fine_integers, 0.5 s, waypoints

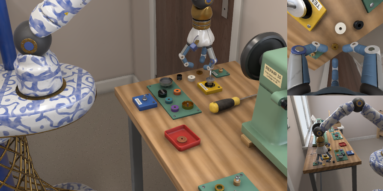R 593 94 27, 1 0 -100, -55 83 0, 41, tips 0 -29 132, 25 14 133, -25 14 133. Base. Camera 306 -1210 738, 6 85 -53, 100 -8 -3
59263,9380,2744,-9062,30015,27,4136,0,-2858,13242,2456,1449,13286,-2510,1444,13318,0,0,0

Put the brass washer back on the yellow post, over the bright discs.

59307,9424,980,-9087,29979,31,4126,0,-2851,13243,2439,1363,13284,-2515,1456,13310,0,6,0
